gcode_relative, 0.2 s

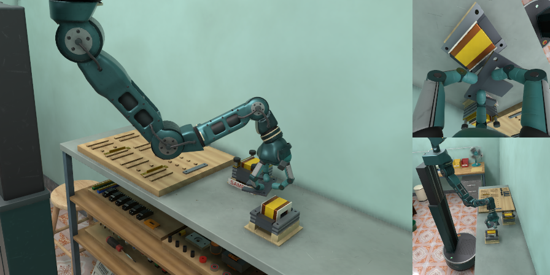R 510 -279 112, -1 4 -100, -42 91 4, 34, tips 0 -17 135, 25 15 137, -26 15 137. Base. Camera -315 -943 665, 61 71 -36, 77 -64 5

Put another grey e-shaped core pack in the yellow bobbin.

G91 G1 X-0.8 Y-52.9 Z1.9 A-0.2 B0.0 C-6.7 S19.1
